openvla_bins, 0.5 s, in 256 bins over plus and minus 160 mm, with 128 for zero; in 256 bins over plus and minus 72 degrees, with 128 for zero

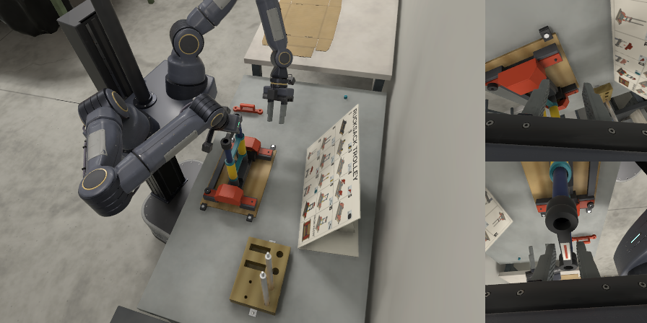R -41 -105 1083, 23 12 97, -95 -19 25, 28. L 126 -159 1275, -6 96 29, 72 24 -65, 46. Base. Camera 1095, -10 -59 -80

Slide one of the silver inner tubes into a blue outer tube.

136 170 66 105 127 117 77 128 128 128 128 128 128 106 128 128 128
